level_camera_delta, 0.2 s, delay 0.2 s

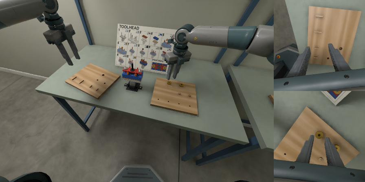R 218 469 521, 0 100 -1, 96 0 28, 32. L -352 353 533, 0 100 0, 27 0 96, 52. Base. Head 2 49. Camera 1399, 0 76 65, 100 0 0

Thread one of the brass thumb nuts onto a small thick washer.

R500506500500500500500 L500500500 B500500500
